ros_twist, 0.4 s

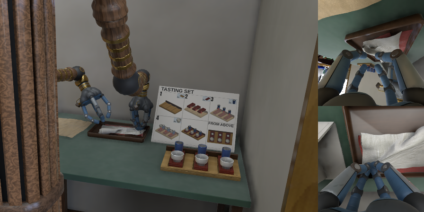R 753 -226 28, 0 0 -100, 71 70 0, 0, tips 0 -8 179, 11 0 180, 0 7 181, -11 -1 180. L 669 -37 85, -28 -61 -74, 82 25 -51, 41, tips 0 30 179, 30 0 179, 0 -30 179, -30 0 179. Base. Camera -776 -558 617, 95 14 -28, 17 -98 6

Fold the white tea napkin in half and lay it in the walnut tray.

right_twist: {linear: {x: 0.000, y: 0.001, z: 0.000}, angular: {x: 0.00, y: 0.00, z: 0.00}}
right_gripper: {position: 0.000}
right_thumb: {thumb_x: 0.000, thumb_y: 0.000, thumb_z: 0.000}
right_index: {index_x: 0.000, index_y: 0.000, index_z: 0.000}
right_middle: {middle_x: 0.000, middle_y: 0.000, middle_z: 0.000}
right_ring: {ring_x: 0.000, ring_y: 0.000, ring_z: 0.000}
left_twist: {linear: {x: -0.021, y: 0.003, z: -0.010}, angular: {x: 0.36, y: -0.07, z: 0.18}}
left_gripper: {position: 0.026}
left_thumb: {thumb_x: 0.000, thumb_y: -0.021, thumb_z: -0.006}
left_index: {index_x: -0.028, index_y: -0.001, index_z: -0.011}
left_middle: {middle_x: 0.000, middle_y: 0.024, middle_z: -0.010}
left_ring: {ring_x: 0.023, ring_y: 0.000, ring_z: -0.010}
cmd_vel: {linear: {x: 0.000, y: 0.000}, angular: {z: 0.000}}
